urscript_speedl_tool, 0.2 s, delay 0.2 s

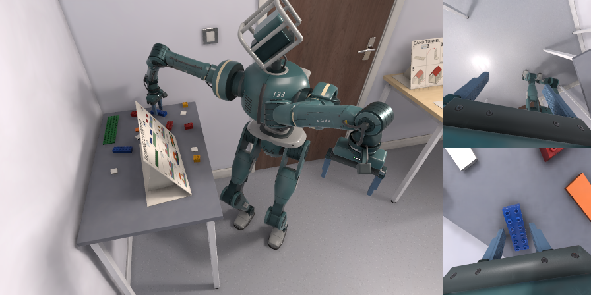R -407 921 1363, 0 100 -1, -37 -1 -93, 49. L 324 570 484, 0 100 0, -84 0 54, 110. Base. Camera 947, -2 67 74, 100 3 0

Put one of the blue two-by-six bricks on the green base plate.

speedl(in_tool([0.000, 0.002, 0.002, 0.00, 0.00, 0.00]), a=5) # right
rq_move(235) # right
speedl(in_tool([0.000, 0.000, 0.000, 0.00, 0.00, 0.00]), a=5) # left
rq_move(0) # left
set_base([0.000, 0.000, 0.00])
